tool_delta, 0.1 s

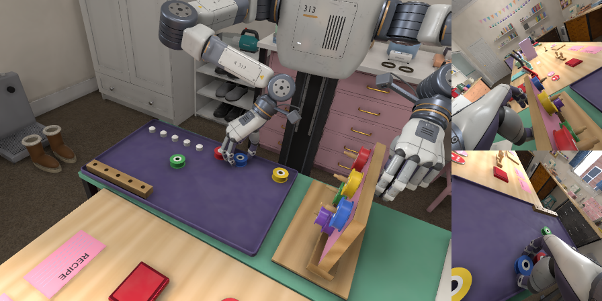R 69 515 645, 0 100 0, -93 0 -37, 35, tips 15 21 124, 24 71 126, 6 72 125, -10 40 60, -21 39 54. L 317 373 401, -26 95 -18, 45 29 85, 46, tips 15 -16 124, 24 -77 126, 7 -77 125, -10 -40 66, -21 -39 59. Base. Camera 535, 3 60 80, 100 -6 0

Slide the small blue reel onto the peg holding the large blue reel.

R500500489500500500485t501511498i499494499m500494499r500501497l500501498 L500500500500500500499t500501500i500500500m500500500r500500500l500500499 B500500500
